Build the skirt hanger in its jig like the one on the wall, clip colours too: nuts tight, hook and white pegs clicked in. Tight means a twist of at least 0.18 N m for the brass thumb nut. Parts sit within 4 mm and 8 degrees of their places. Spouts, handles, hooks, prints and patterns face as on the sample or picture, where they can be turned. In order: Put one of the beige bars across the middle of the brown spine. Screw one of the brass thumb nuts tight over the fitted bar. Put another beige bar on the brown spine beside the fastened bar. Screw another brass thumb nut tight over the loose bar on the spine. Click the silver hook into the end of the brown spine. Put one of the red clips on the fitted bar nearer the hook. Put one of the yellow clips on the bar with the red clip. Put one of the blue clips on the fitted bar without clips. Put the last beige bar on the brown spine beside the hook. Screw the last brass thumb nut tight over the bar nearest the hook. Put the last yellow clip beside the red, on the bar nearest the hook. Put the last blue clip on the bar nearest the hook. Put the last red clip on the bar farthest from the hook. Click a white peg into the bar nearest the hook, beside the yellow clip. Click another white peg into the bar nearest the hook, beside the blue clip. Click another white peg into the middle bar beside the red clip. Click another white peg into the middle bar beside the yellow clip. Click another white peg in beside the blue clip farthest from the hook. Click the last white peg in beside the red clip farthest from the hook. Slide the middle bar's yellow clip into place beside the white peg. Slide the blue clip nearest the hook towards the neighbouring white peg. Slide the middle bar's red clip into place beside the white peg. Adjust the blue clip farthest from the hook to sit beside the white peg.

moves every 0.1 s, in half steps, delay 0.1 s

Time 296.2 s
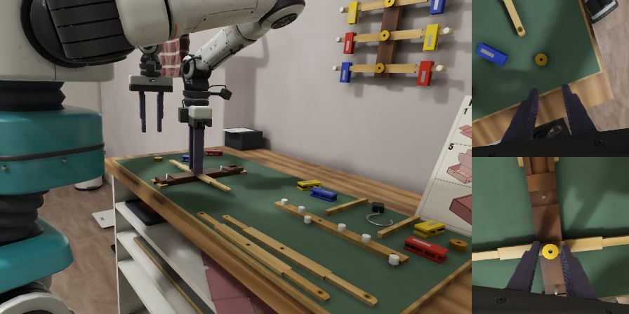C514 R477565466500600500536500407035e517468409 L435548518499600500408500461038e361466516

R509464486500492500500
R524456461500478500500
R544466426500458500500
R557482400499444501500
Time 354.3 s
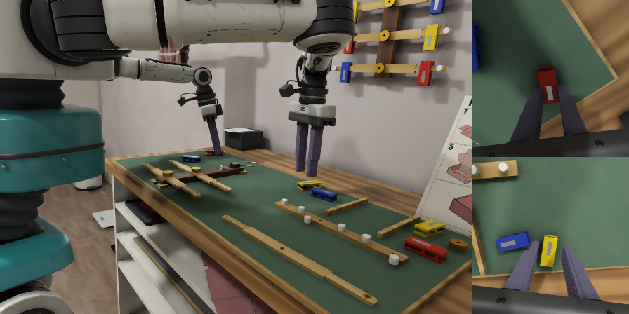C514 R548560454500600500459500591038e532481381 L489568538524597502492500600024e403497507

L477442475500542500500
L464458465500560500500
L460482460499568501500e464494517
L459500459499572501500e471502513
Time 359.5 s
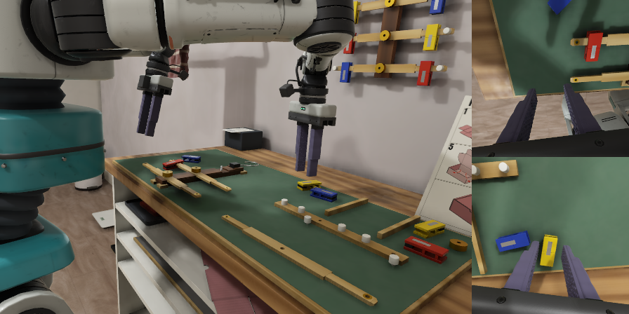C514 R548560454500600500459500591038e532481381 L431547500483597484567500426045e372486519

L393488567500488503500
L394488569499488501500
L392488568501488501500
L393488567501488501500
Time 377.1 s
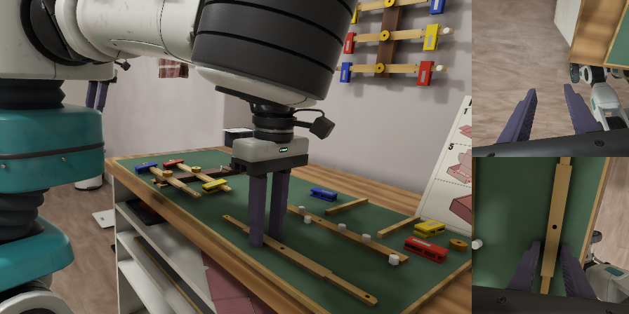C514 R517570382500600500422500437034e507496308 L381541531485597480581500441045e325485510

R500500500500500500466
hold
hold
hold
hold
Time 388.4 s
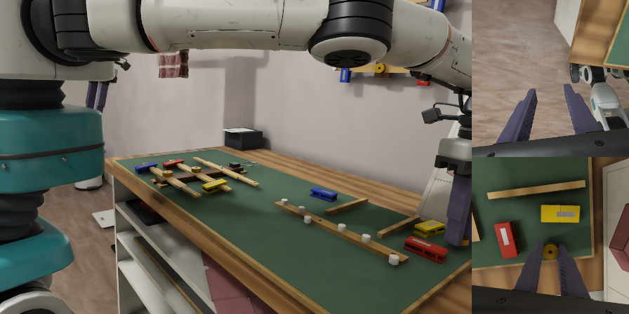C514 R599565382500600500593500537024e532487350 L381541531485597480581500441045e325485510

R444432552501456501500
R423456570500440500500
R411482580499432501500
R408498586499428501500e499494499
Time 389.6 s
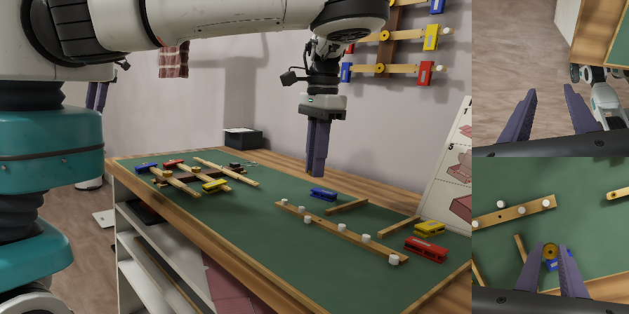C514 R544553432500600500471500596024e533479356 L381541531485597480581500441045e325485510

R408500586501430501500e500488582
R408500586501428501500e494488588
R408500586500428500500e488496593
R408498586500430500500e483498593
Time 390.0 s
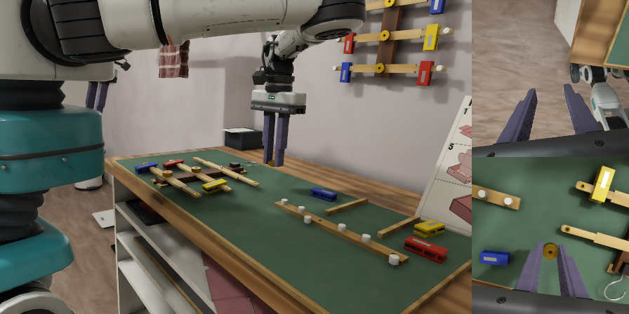C514 R524554451500600500425500566024e532477374 L381541531485597480581500441045e325485510

R409500585501430501500e476500594
R409500585501430501500
R414500581501432501500
R428500567503444500500
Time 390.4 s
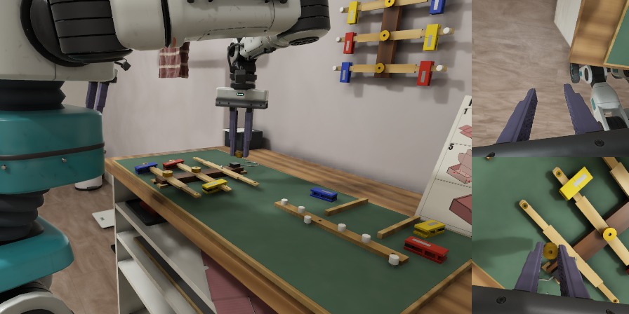C514 R503553470500600499402500518024e527477396 L381541531485597480581500441045e325485510

R447500549503460500500
R474498525501478499500
R493500507
R500500500501500501500
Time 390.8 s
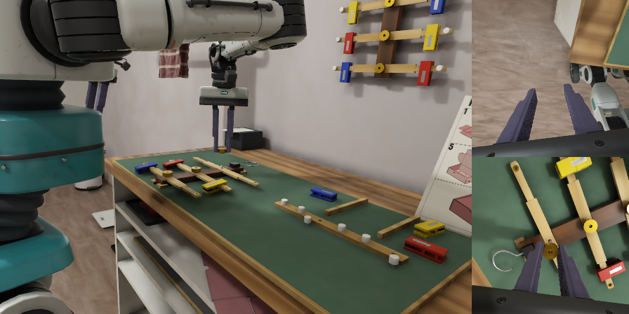C514 R494553478501600500400501492024e520478409 L381541531485597480580500441045e325485510

R501500499
R501502499
R500522500
R500540500
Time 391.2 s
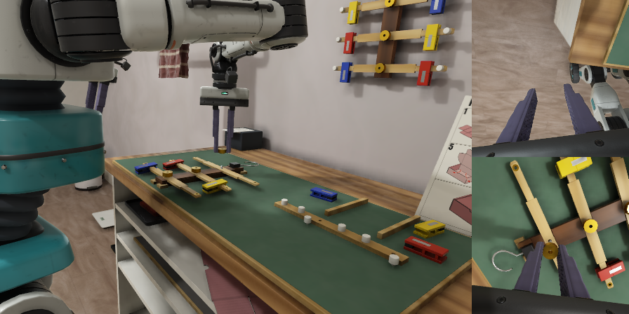C514 R494554478500600500400500492024e520478408 L381541531485597480581500441045e325485510

R500542500
R500534500
R500526500
R500516500
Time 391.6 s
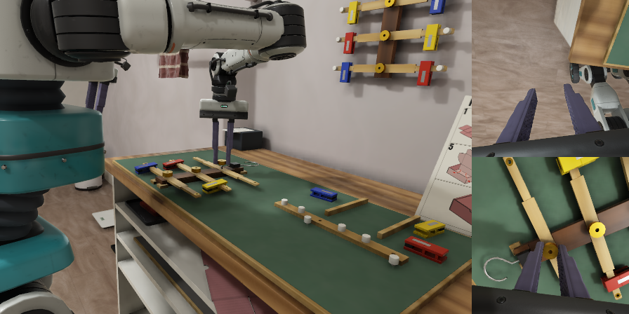C514 R494563478500600500400500492024e520482409 L381541531485597480581500441045e325485510

R500508500
hold
hold
R501502499500538500500
R501502499500580500500e499490501
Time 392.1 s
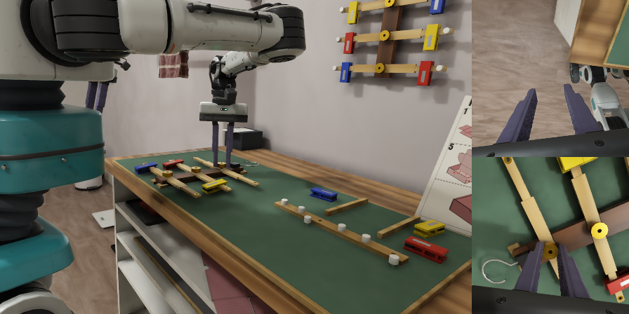C514 R494564478500600500400500492024e520483409 L381541531485597480581500441045e325485510

R501502499500600500500
R500502500500606500500
R500502500500608500500
R500502500500610500500
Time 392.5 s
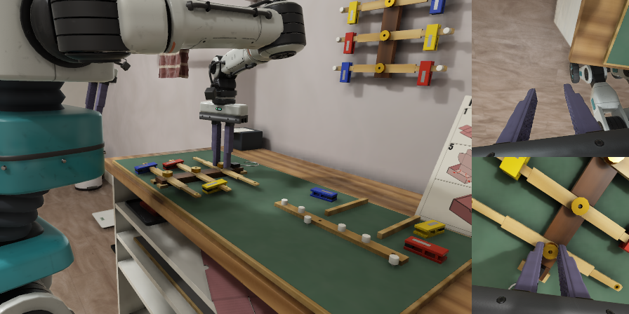C514 R494564478500600500419500558024e520482409 L381541531485597480581500441045e325485510

R500502500500610500500
R500502500500610500500
R500502500500608500500e497488503
R500502500500608500500
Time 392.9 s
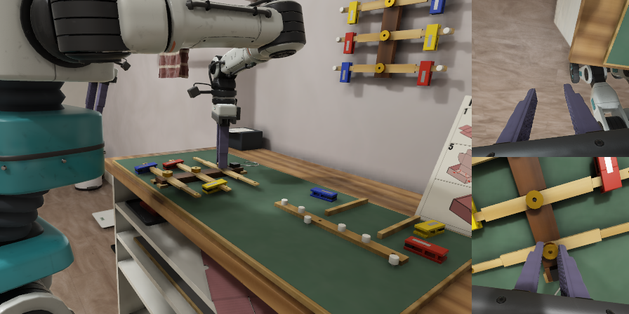C514 R494564478500600500489500599024e520481409 L381541531485597480581500441045e325485510

R500502500500610500500
R500502500500610500500
R500502500500610500500
R500502500500610500500
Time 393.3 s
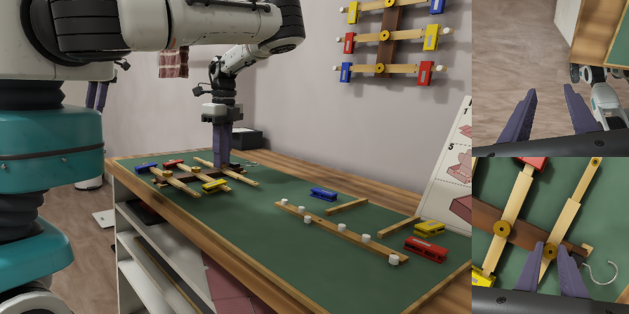C514 R494564478500600500566500575024e519479410 L381541531485597480581500441045e325485510

R500502500500610500500
R500502500500610500500e496488504
R500500500500608500500
R500500500500608500500
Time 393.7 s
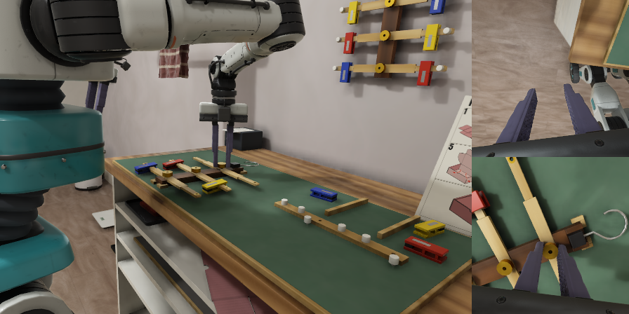C514 R494564478500600500600500500024e519478410 L381541531485597480581500441045e325485510

R500500500500610500500
R500500500500610500500
R500500500500610500500
R500500500500610500500e496484501
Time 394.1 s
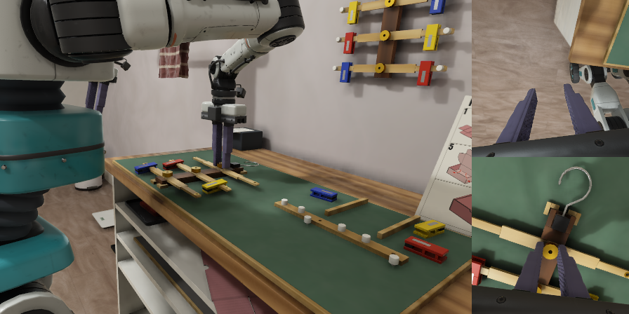C514 R494564478500600500568500426024e518476410 L381541531485597480581500441045e325485510

R500500500500610500500
R500500500500608500500
R500500500500608500500
R500500500500608500500
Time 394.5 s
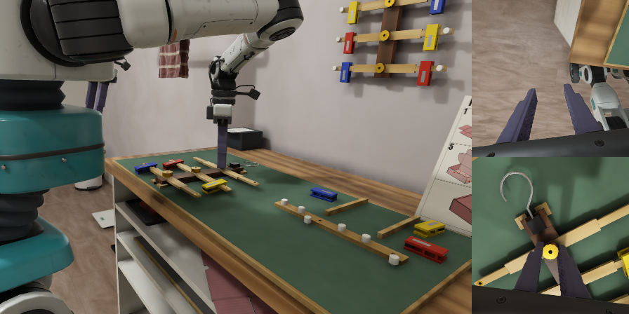C514 R494564478500600500491500400024e518473411 L381541531485597480581500441045e325485510

R500500500500602500500
R500500500500590500500
R500500500500554500500
R500500500500518500500
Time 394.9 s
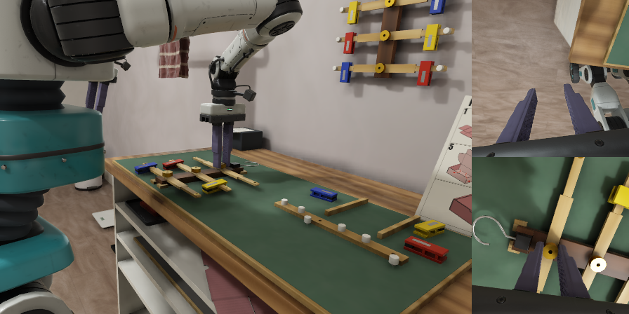C514 R494564478500600500424500435024e517471411 L381541531485597480581500441045e325485510

hold
hold
R500500500500500500510
R500500500500502500509
hold
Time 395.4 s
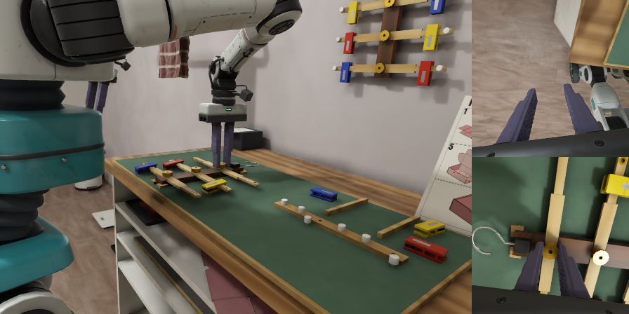C514 R494564478500600500419500441024e517471411 L381541531485597480581500441045e325485510

hold
R500500500500476500500
R500500500500438500500e501502499
R501500499500410500500
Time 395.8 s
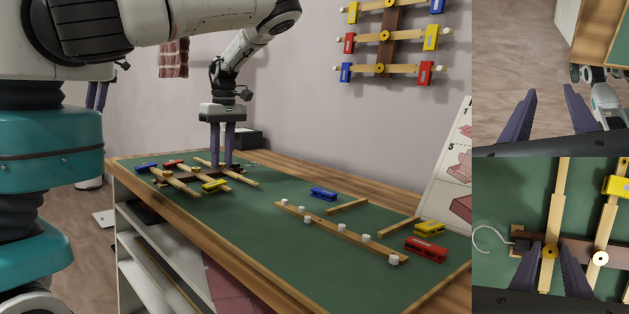C514 R494564478500600500423500436033e517471411 L381541531485597480581500441045e325485510

R500500500500396500500
R500500500500392500500
R500500500500392500500
R500500500500390500500
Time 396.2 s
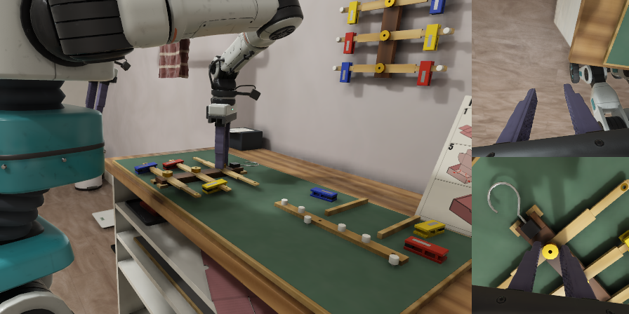C514 R494564478500600500488500401033e518473411 L381541531485597480581500441045e325485510

R500500500500390500500
R500500500500390500500
R500500500500390500500e501504499
R500500500500392500500
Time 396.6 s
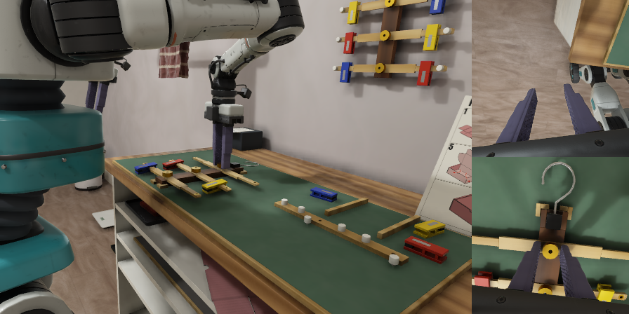C514 R494564478500600500566500424033e518476411 L381541531485597480581500441045e325485510

R500500500500392500500
R500502500500390500500
R500502500500390500500
R500500500500390500500
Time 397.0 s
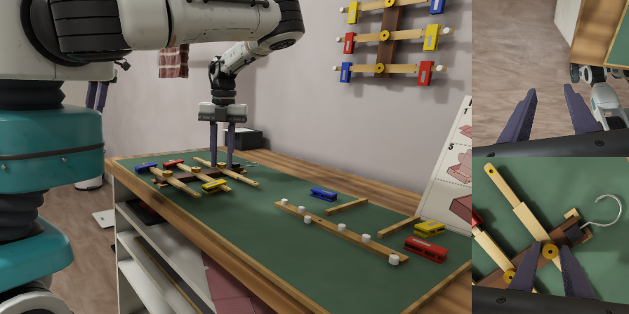C514 R494564478501600500600499498033e519478410 L381541531485597480581500441045e325485510

R500500500500390500500
R500500500499392501500e500502500
R500500500499392501500
R500500500500390500500
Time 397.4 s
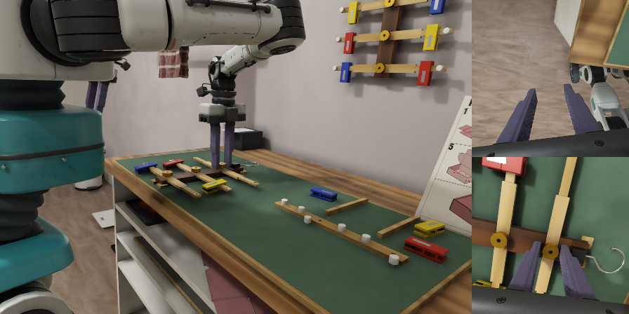C514 R494565478500600500569500573033e519480410 L381541531485597480581500441045e325485510

R500500500500390500500
R500500500500390500500
R500500500500390500500
R500500500500392500500
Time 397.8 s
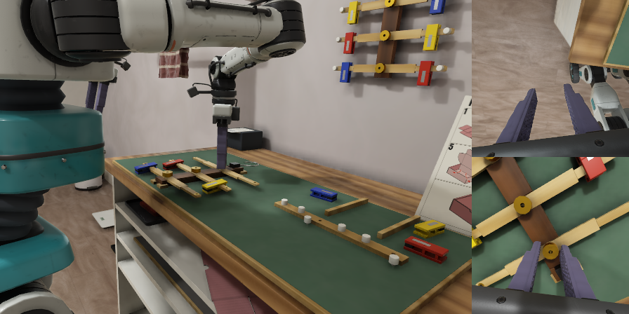C514 R494564478500600500492500600033e520481409 L381541531485597480581500441045e325485510

R500500500500392500500e500498500
R500500500500390500500
R500500500500390500500
R500500500500394500500
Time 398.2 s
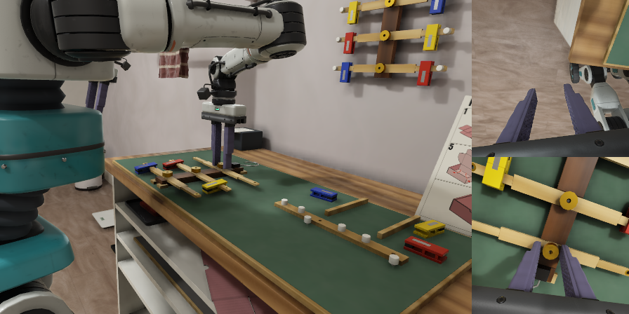C514 R494564478500600501420500561033e520482409 L381541531485597480581500441045e325485510

R501500501500400500500
R500500500500424500500
R500500500500464500500
hold
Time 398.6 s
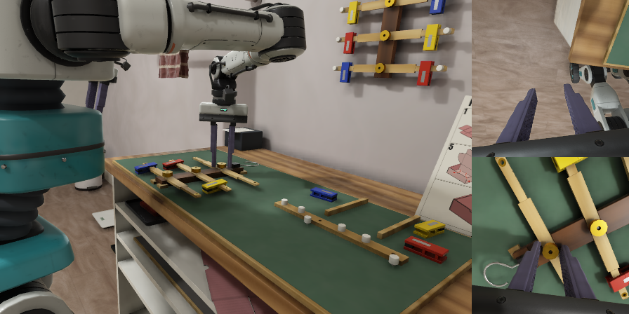C514 R494564478500600500400500493033e520483409 L381541531485597480581500441045e325485510

hold
hold
R500500500500500500468
hold
hold
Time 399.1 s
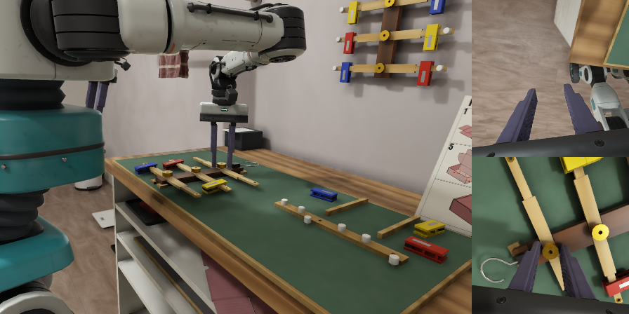C514 R494564478500600500401500489033e520483409 L381541531485597480581500441045e325485510

hold
hold
hold
R500500500500522500500
R500500500500562500500
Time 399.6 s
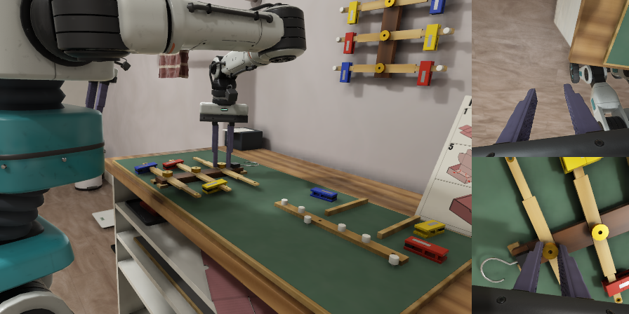C514 R494564478500600500400500492025e520483409 L381541531485597480581500441045e325485510

R500500500500592500500e499492501
R501500499500604500500
R501500499500608500500
R500500500500610500500
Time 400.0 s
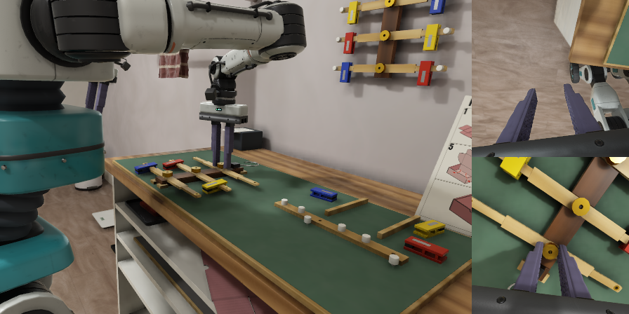C514 R494564478500600501418500558025e520482409 L381541531485597480581500441045e325485510

R500500500499610501500
R500500500499610501500e497490503
R500500500500608500500
R501500499499608499500
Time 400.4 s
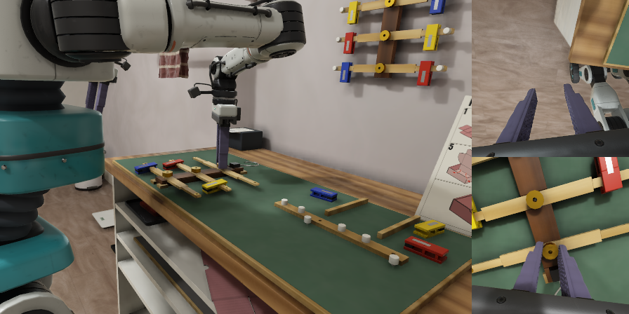C514 R494564478500600500488500599025e520481409 L381541531485597480581500441045e325485510

R501500499500610500500
R500500500500610500500
R500500500500610500500
R500500500500610500500e497488503
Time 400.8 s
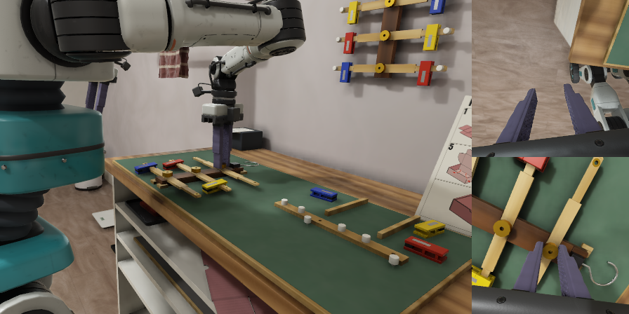C514 R494564478500600500566500575025e520480410 L381541531485597480581500441045e325485510

R500500500500610500500
R500500500499608499500
R500500500499608499500
R500500500500610500500
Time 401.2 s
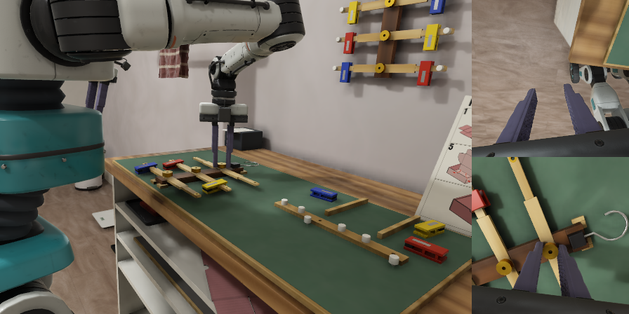C514 R494565478500600499600500502025e519478410 L381541531485597480581500441045e325485510

R500500500500610500500
R500500500500610500500e497486500
R500500500500610500500
R500500500500610500500
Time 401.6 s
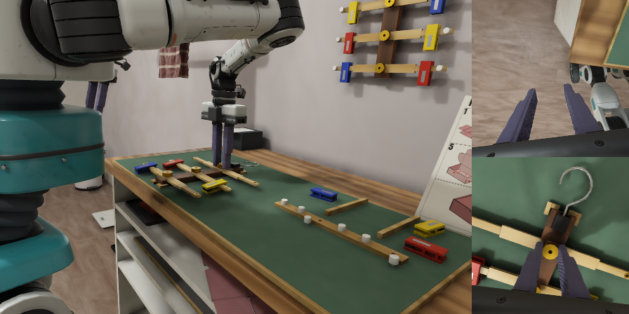C514 R494565478500600500568500427025e519477410 L381541531485597480581500441045e325485510

R500500500500610500500
R500500500500608500500
R500500500500608500500
R500500500500610500500e494482503
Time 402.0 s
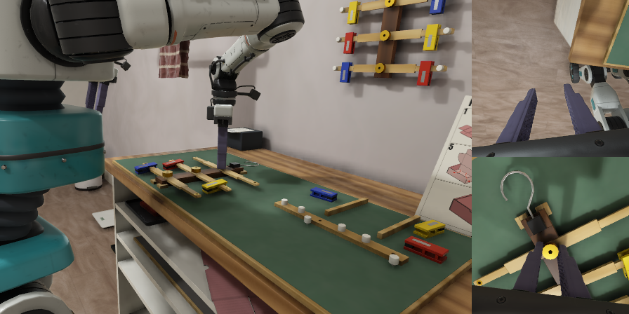C514 R494565478499600500492500400025e518475411 L381541531485597480581500441045e325485510

R500500500500608500500
R500500500499602499500
R500500500499576499500
R500500500500536500500
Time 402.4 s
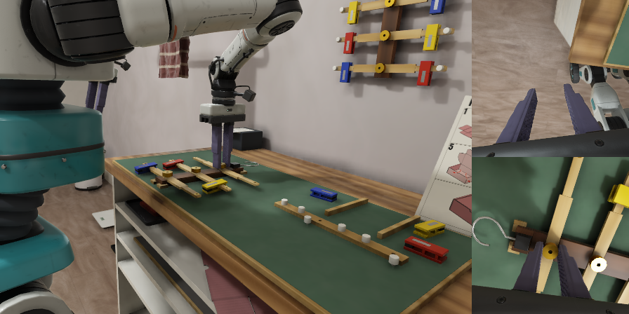C514 R494565478500600500429500430025e517471411 L381541531485597480581500441045e325485510

hold
hold
R500500500500500500510
R500500500500500500508
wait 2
